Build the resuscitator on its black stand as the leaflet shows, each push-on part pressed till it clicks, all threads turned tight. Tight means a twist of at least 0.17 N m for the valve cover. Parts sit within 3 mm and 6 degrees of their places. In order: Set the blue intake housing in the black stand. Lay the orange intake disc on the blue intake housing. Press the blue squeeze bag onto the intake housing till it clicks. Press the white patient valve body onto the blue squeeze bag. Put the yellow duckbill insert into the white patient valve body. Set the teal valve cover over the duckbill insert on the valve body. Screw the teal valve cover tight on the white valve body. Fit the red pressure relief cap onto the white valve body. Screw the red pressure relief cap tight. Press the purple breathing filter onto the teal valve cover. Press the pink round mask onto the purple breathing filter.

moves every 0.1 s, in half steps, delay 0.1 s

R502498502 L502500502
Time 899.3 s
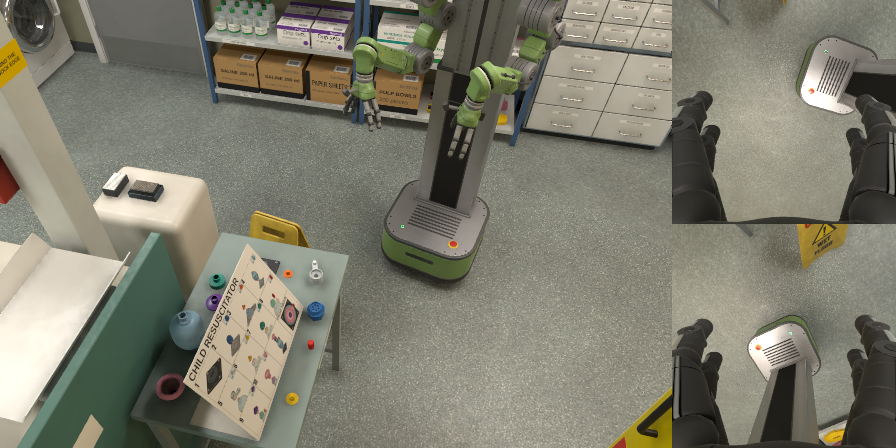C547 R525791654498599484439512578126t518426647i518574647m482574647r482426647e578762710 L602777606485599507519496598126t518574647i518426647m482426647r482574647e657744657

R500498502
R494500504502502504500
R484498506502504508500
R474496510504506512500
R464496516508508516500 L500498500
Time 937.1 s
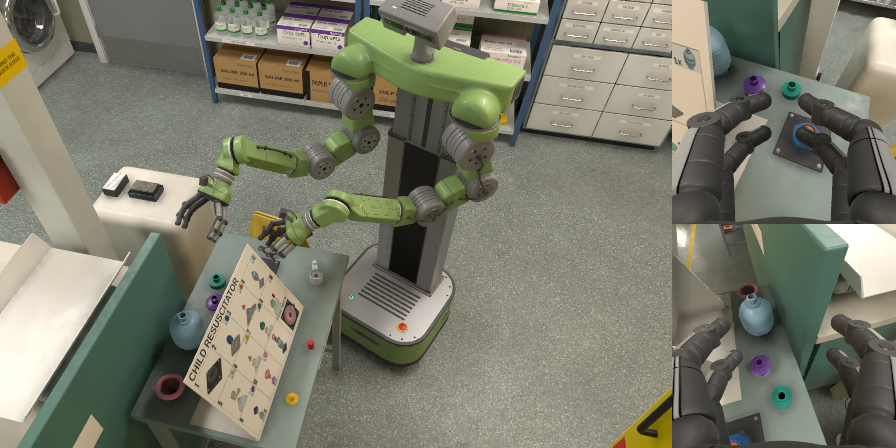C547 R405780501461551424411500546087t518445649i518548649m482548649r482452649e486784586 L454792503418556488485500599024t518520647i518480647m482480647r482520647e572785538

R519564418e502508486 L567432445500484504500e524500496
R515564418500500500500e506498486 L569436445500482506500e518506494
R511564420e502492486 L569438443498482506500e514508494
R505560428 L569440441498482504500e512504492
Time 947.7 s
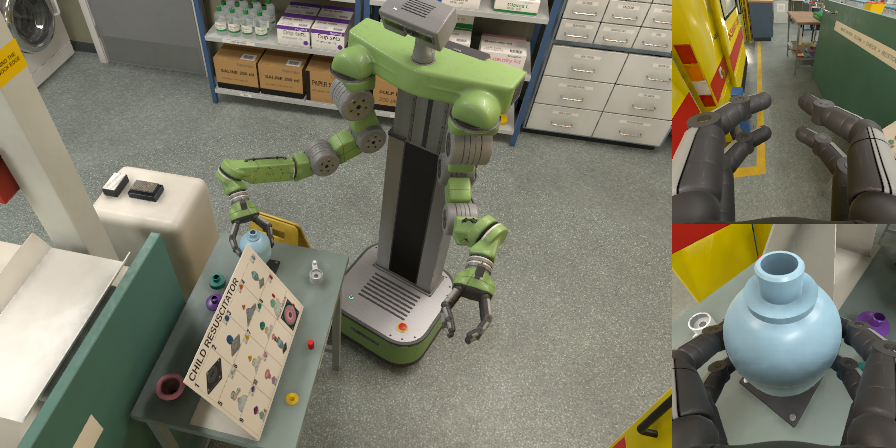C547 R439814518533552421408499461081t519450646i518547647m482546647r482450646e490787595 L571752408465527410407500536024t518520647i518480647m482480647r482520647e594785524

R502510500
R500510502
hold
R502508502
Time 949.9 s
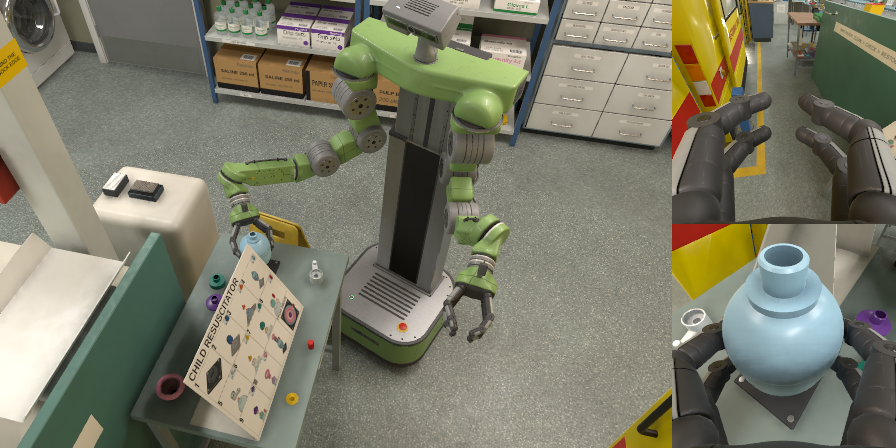C547 R439816518532551420408497461080t521451646i518547646m482545646r482451646e489788595 L572752409465527410407500536024t518520647i518480647m482480647r482520647e594785524

R504524500
R504510500
R504498500
R504490502
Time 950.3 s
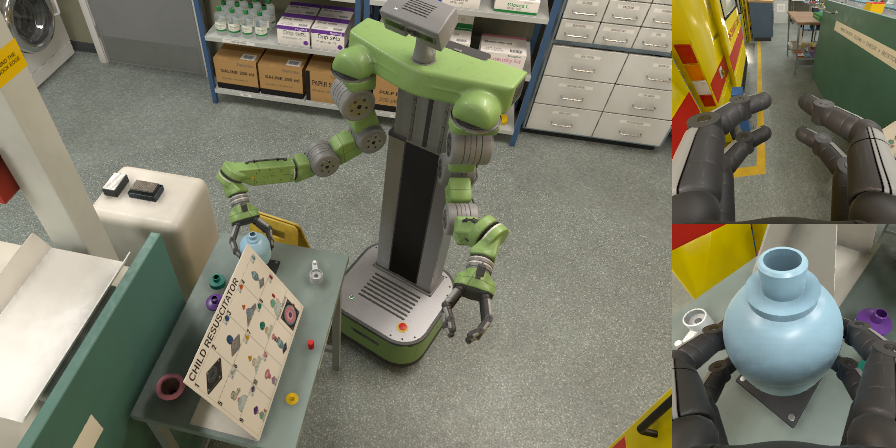C547 R439815518533552421408499461080t520451646i518547646m482545646r482451646e490788595 L571753408465527410407500536024t518520647i518480647m482480647r482520647e594785523

R504484502
hold
hold
R502498502
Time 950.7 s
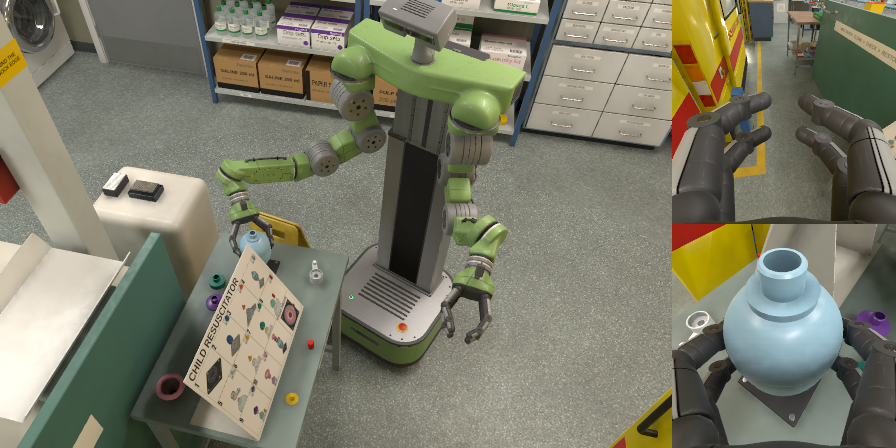C547 R439813518533553422408499461080t520451646i518547646m482546646r482451646e490787595 L571752408465527410407500536024t518520647i518480647m482480647r482520647e594785523

hold
Rt499528496i500459491m500460491r500541492
R502504502t500510500i500485500m500486500r500515500
R502510502t500499500i500501500m500501500r500499500
R502510502t500499500i500501500m500501500r500499500
Rt500498500i500501500m500501500r500498500
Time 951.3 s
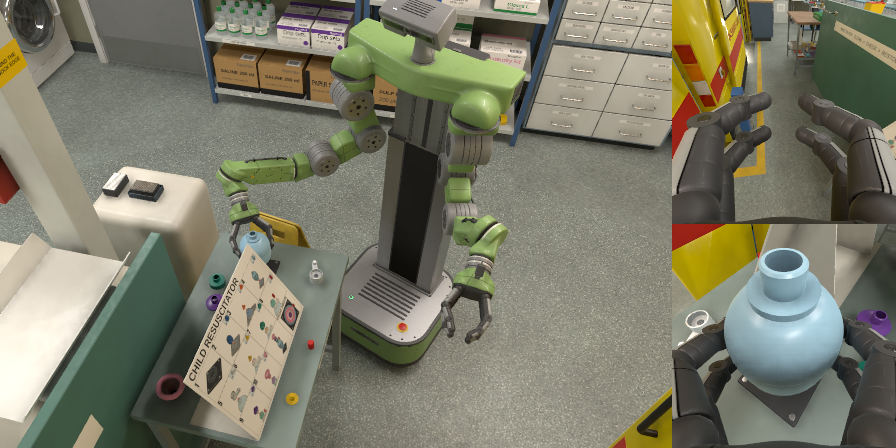C547 R439815518533553422408499461084t520450646i518549647m482548647r482450646e490788595 L571752408465527410407500536024t518520647i518480647m482480647r482520647e594785523

Rt500498500i500501500m500501500r500498500
R502500502t500495500i500504500m500506500r500495500
Rt499490500i500510500m500513500r500488500
Rt499490500i500511500m500513500
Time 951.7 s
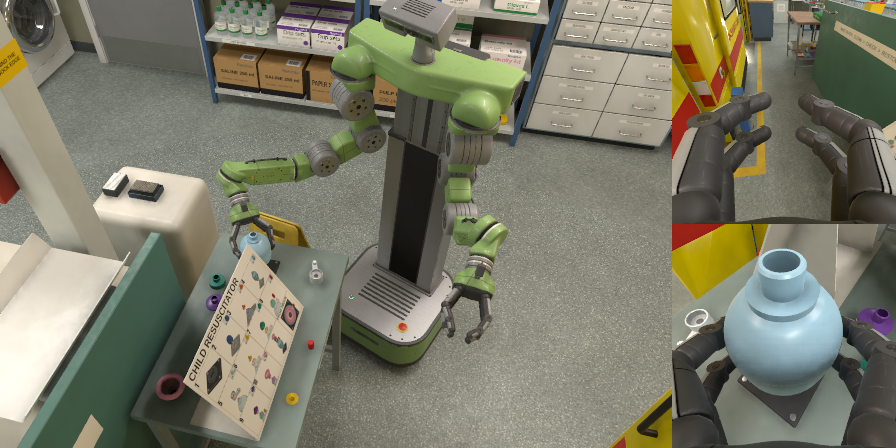C547 R439815518533552422408499461090t520446646i518552647m482552647r482446646e490788595 L571752408465527410407500536024t518520647i518480647m482480647r482520647e594785523

Rt499494500r500494500
Rt499498500m500503500
hold
hold
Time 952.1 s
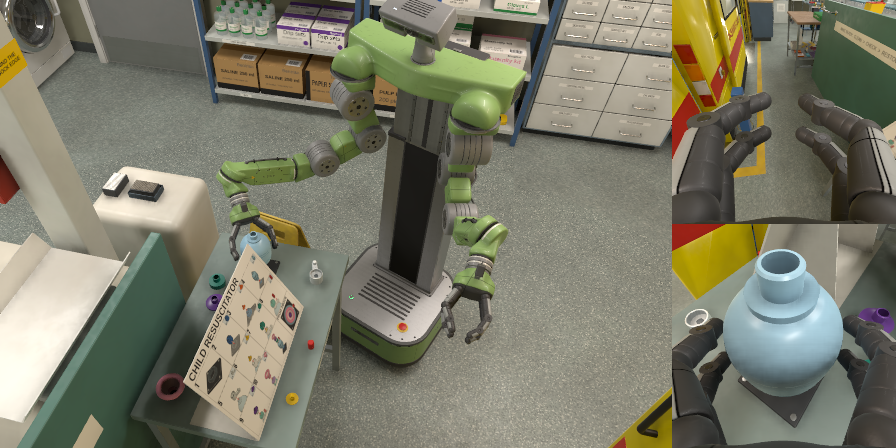C547 R439815518533552422408499461108t519438646i518562647m482562647r482438647e490788595 L571752408465527410407500536024t518520647i518480647m482480647r482520647e594785523

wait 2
R500480500 L500506504506506498500t500505500i500494500m500495500r500505500
R500460500 L494514510512514494500t500511500i500488500m500489500r500511500e504496484
R502448502 L474516532516520492500t500511500m500489500r500511500e500498488
R502440502e494486498 L449516553518522490500i500492500e494496498
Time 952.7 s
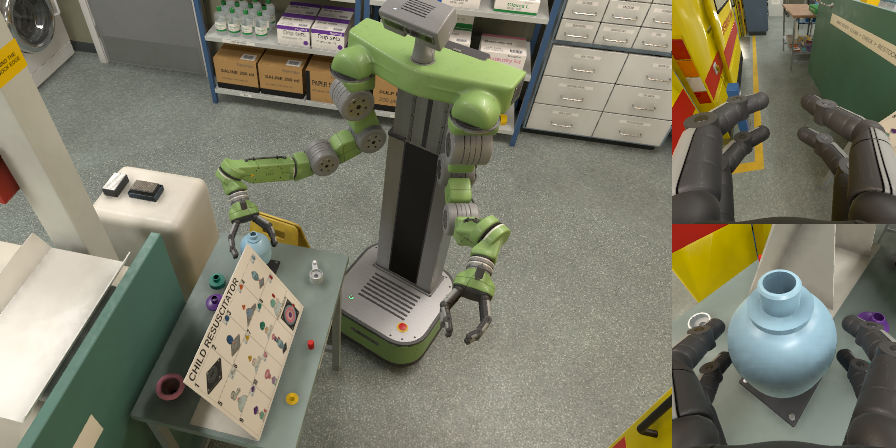C547 R439810518533553422408499461108t518438646i518562647m482562647r482438647e490785595 L569755410460533414409500542038t518527647i518474647m482474647r482526647e594784522

R500430502 L433518569520524488500e488498504
R498424502e486480496 L425524577520526488500e486502506
R484420506498508500500e484486498 L423528579520526486500e484502510
R468420512496518500500 L425534579520526486500
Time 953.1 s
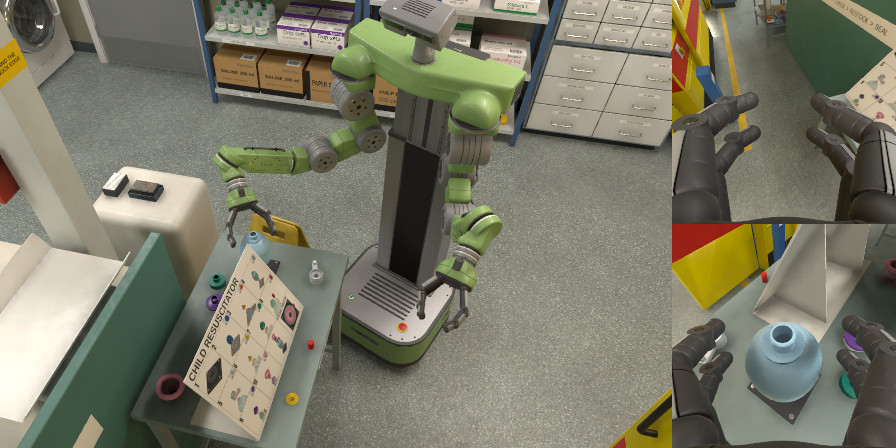C547 R438795518532553421408499462108t518438646i518562647m482562647r482438647e487782594 L554760424450548428418500557048t518532647i518468647m482468647r482532647e591785524

R460430515494526498500 L425536577520526484500
R456440517492532498500 L427536577518526484500
R456450519492536498500 L427540577518526484500
R456454519492538500500 L427542575516526484500
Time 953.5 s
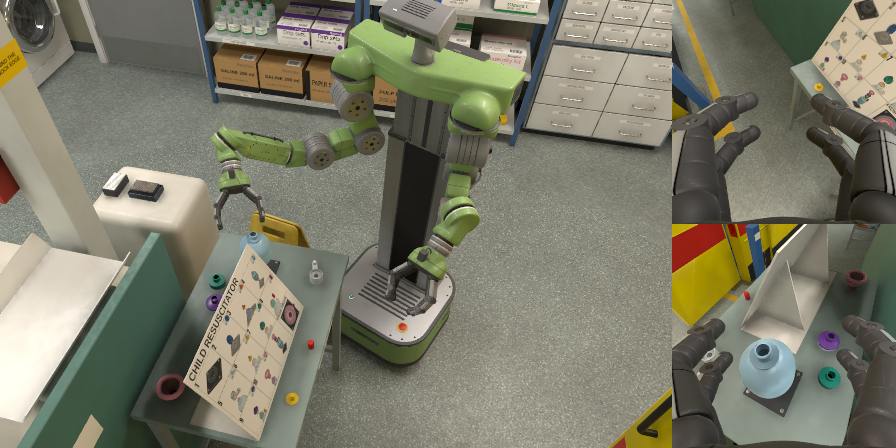C547 R429781521516549414402499481108t518438646i518562647m482562647r482438647e487780596 L538768441445562445429501571048t518532647i518468647m482468647r482532647e588783528

R458458517492538500500 L429544573516526482500
R460458517490538500500 L429546573516526480500
R460458517490536502500 L431548573514526480500
R462460518492536502500 L431550573512526482500
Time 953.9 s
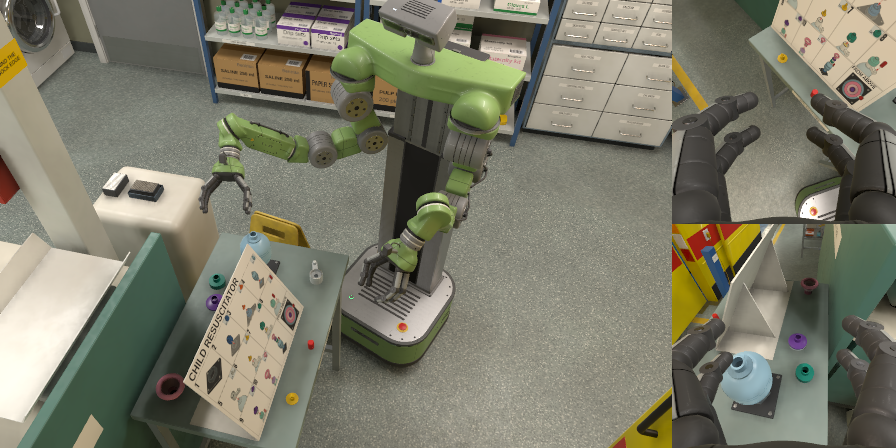C547 R419772524492543410400500509108t518438646i518562647m482562647r482438647e490781598 L522778457446575463444501583048t518532647i518468647m482468647r482532647e585781531

R462462520492538502500 L433552571512526482500
R462462520492538502500 L433554569512526480500
R462462520492536504500 L435556569510524480500
R462462520492536504500 L437560571508524480500
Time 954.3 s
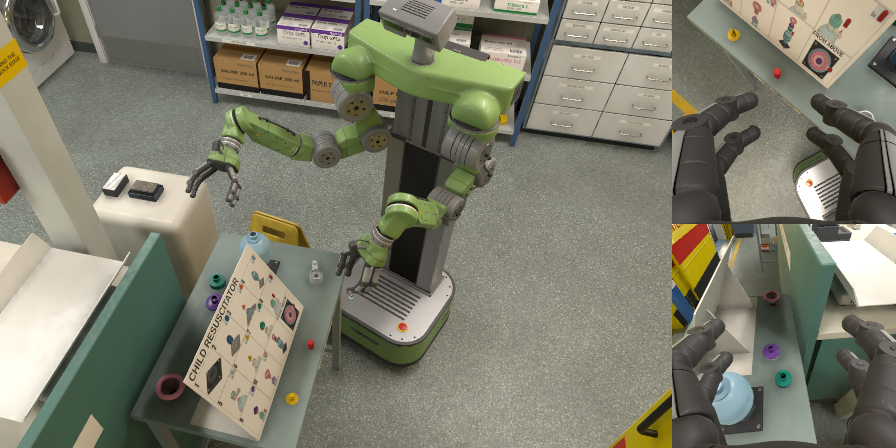C547 R409763528467538413406500535108t518438646i518562647m482562647r482438647e493781599 L508790472452585479460500592048t518532647i518468647m482468647r482532647e580780532

R460462519492538504500 L439562571508524480500
R460460519494538504500 L441564569506522482500
R458460521494536506500 L445566569504520482500
R456466521494536506500 L451568571504522482500
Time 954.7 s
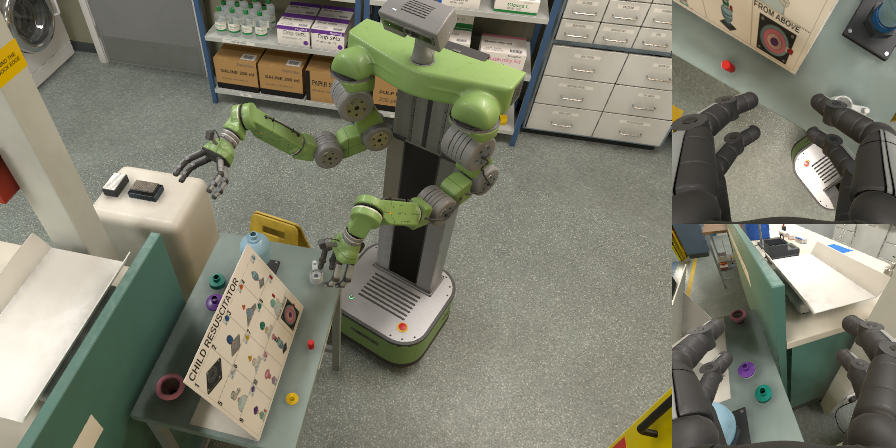C547 R399755532444533424419500559108t518438646i518562647m482562647r482438647e493781598 L494804487463593490476500597048t518532647i518468647m482468647r482532647e573780533

R458484519494534506500 L459566567504520484500
R464500514496528506500 L469562564504516486500
R482504508498516504500 L481552560502514488500
L491540554502512490500
